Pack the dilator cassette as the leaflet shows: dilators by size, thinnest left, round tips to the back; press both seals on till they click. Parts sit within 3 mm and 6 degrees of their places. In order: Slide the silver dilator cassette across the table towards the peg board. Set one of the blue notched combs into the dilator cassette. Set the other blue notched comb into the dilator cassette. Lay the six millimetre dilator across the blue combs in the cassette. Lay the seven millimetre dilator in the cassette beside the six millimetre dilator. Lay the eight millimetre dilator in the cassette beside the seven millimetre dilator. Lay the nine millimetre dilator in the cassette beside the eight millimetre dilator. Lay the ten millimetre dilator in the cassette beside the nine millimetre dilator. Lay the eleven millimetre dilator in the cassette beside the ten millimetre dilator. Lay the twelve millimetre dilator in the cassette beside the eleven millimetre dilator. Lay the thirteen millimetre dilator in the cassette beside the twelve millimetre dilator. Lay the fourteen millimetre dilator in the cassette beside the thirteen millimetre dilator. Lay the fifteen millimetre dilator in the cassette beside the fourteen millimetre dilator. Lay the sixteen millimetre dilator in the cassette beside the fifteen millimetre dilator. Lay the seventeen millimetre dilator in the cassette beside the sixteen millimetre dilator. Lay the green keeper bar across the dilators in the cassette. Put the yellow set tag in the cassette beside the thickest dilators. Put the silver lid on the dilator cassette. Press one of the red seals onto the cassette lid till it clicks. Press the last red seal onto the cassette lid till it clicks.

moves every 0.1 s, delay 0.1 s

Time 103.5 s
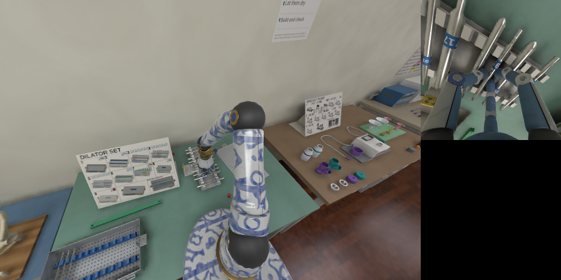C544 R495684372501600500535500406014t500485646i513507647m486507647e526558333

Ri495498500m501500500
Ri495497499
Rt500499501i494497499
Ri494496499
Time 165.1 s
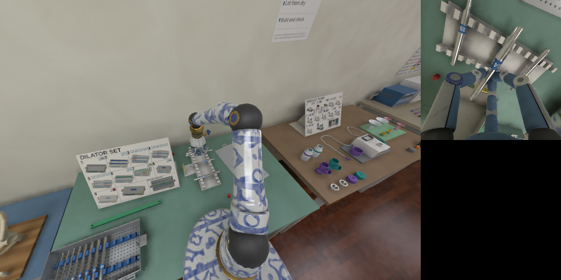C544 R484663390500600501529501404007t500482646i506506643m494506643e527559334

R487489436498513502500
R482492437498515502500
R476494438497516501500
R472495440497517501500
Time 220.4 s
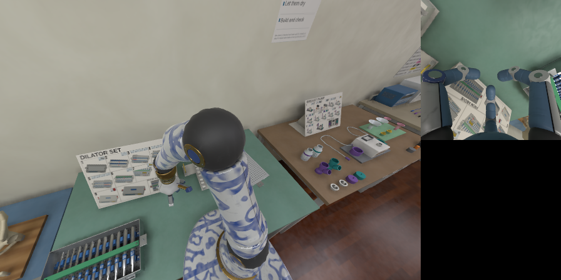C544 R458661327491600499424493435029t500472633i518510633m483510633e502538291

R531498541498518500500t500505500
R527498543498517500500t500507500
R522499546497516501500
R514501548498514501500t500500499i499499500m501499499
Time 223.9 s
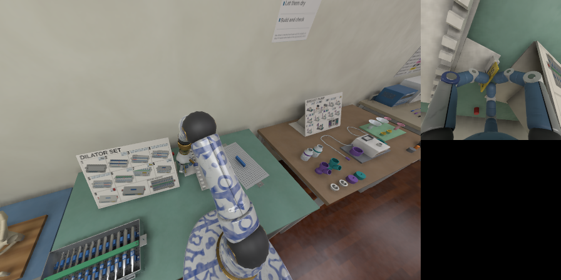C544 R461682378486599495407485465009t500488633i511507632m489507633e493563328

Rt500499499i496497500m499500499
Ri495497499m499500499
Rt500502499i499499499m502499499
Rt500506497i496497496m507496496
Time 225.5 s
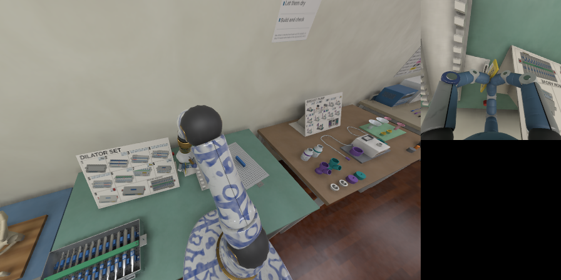C544 R466667366487599497401487493001t500489632i506505631m494505631e496549313

R490498435499527495500
R484498437500524496500
R480498438500521496500
R477497438500519496500
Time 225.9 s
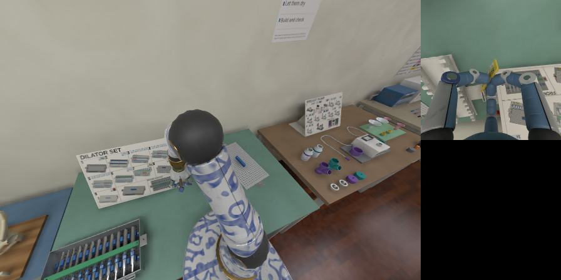C544 R462667340493600501406493532001t500489632i506505631m494505631e494542295

R475497439500518497500
R474497439501518498500
R474498439501517498500
R473498440501517498500e492502465
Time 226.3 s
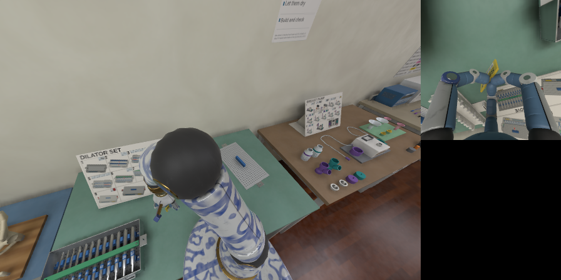C544 R452666314498600504418496557001t500489632i506505631m494505631e493539279

R473498441501517498500
R472498440501517498500
R472498440502517498500
R472499441502518498500
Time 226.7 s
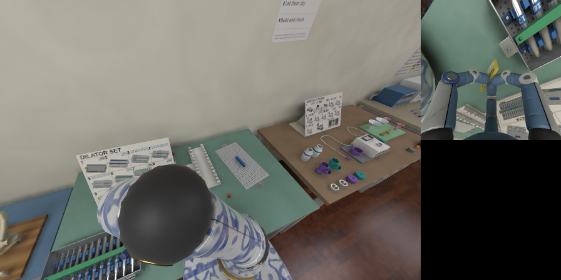C544 R440665288502600507434496575001t500489632i506505631m494505631e489541264

R472501441502518499500
R473504444502516499500
R478511455501513499500
R484518469501510500500
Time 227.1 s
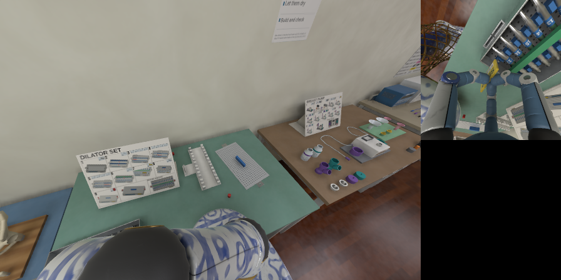C544 R429665264507599510455494589001t500489632i506505631m494505631e483547250

R491519484
R496515493500502501500
R499511498
R500507500
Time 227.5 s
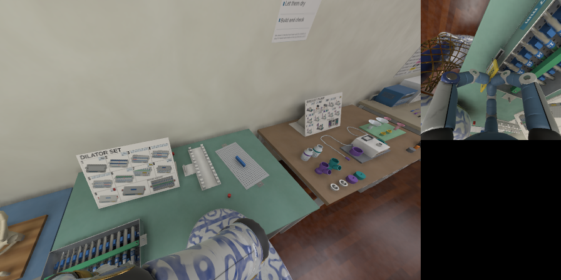C544 R424672255508599511463493593001t500489632i506505631m494505631e477554243

hold
hold
hold
hold
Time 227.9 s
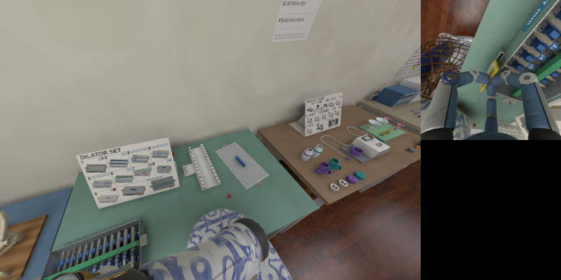C544 R424674255508599510464493593001t500489632i506505631m494505631e476555243

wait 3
R499501501
R498502501
R496502501
R495502501e496504497
R495502502e496505497
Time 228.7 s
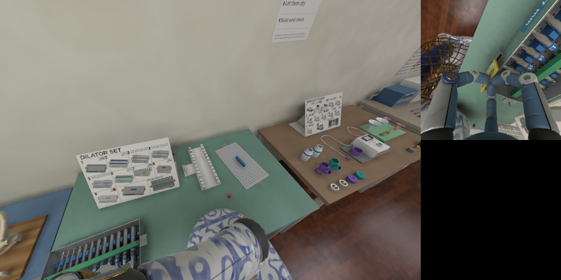C544 R423675255508599510463493593001t500489632i506505631m494505631e476556243

R495503502
R496503501
R498503500
R499504500
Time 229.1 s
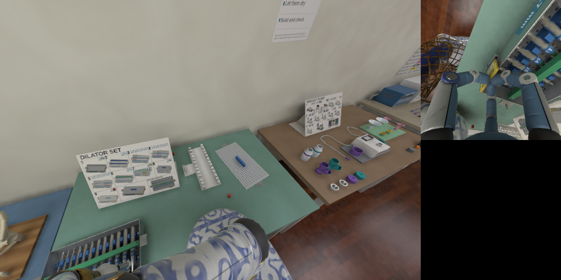C544 R421676256508599510463493593001t500489632i506505631m494505631e474557242

R498505500499500501500
R499504500498500504500
R500500500500500500500
R499499500
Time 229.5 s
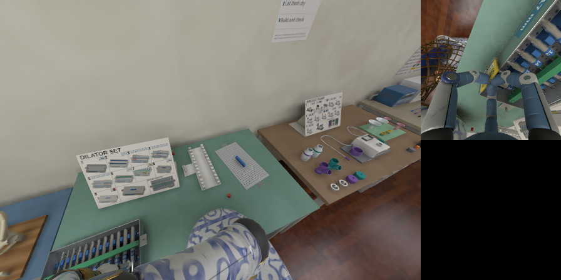C544 R420677255506599509463494593001t500489632i506505631m494505631e473557242

hold
hold
hold
hold
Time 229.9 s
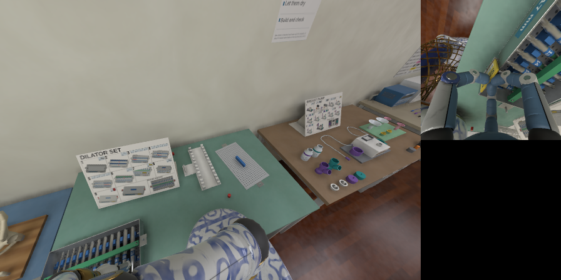C544 R420677255507599510463494593001t500489632i506505631m494505631e473558242

R500496500500500501500
R501492499
R504492497
R507495496
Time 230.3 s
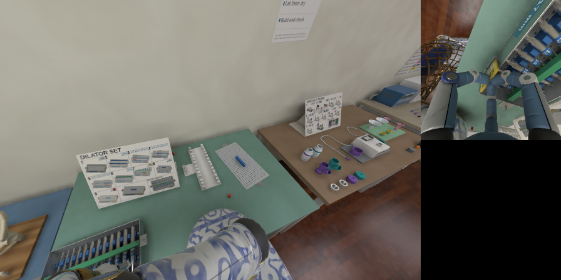C544 R420676255507599510463493593001t500489632i506505631m494505631e474557242

R507498496501500499500
R505499497
hold
R501499500
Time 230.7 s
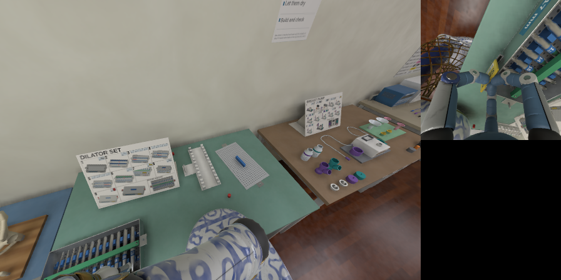C544 R423674254507599511463493593001t500489632i506505631m494505631e476556242

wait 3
R500500500
hold
hold
R500501501
R498502502499500499500
R496502502
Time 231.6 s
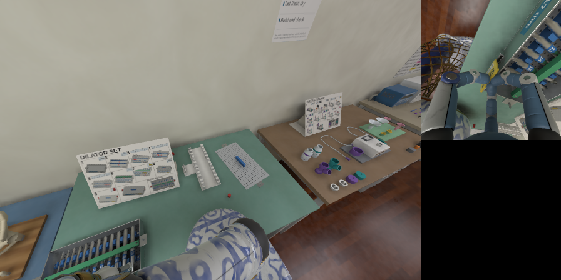C544 R423675254507599511463493593001t500489632i506505631m494505631e476556242

R496502503499500499500
R497502503499500499500
R496502503499500499500
R496503503
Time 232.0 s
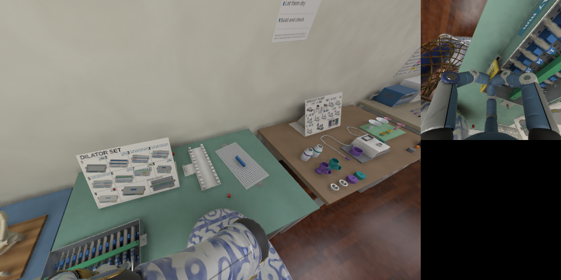C544 R421675255509599509463495593001t500489632i506505631m494505631e474557243

R498504502500501499500
R499505501500501500500
R499504500500500501500
R500503500498500504500
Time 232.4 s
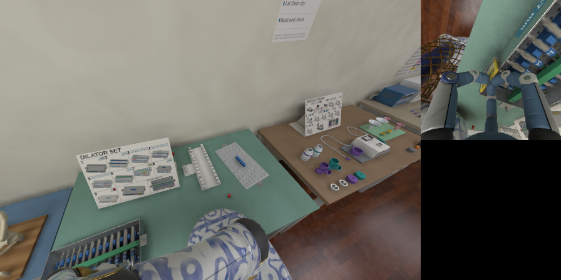C544 R420677256510599509464495593001t500489632i506505631m494505631e472559243

R501502500497500508500
R502502501497500508500
R501504501
R501504500
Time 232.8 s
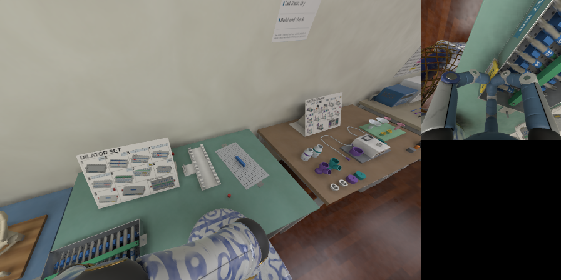C544 R420679256501600505464495593001t500489632i506505631m494505631e473556245

R500500500
hold
hold
hold
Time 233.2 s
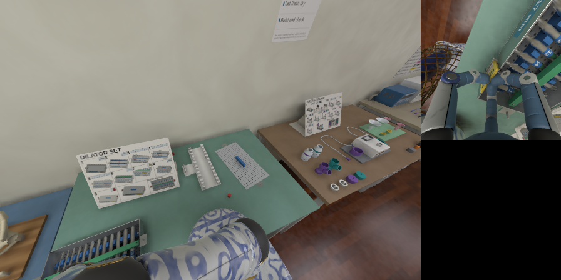C544 R420679256501600505464495593001t500489632i506505631m494505631e474556245

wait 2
R500500499t500507496i492494494m507494494
Rt500502499i497498498m503498498
Rt500499500i501500500m499500500
Rt500498500i501501500m499501500
Rt500498500i502501500m498501500
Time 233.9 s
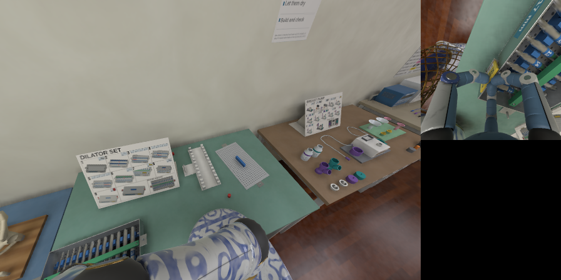C544 R420679256501600505464495593003t500488633i506505632m494505631e474556245

hold
hold
Rt500500499
Rt500501499
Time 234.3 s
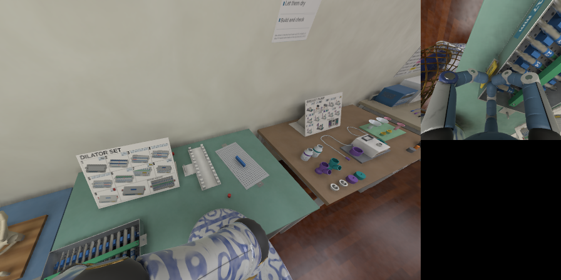C544 R420679256501600505464495593006t500486633i507506631m492506631e474556245

Ri501501500
Rt500501500
hold
hold
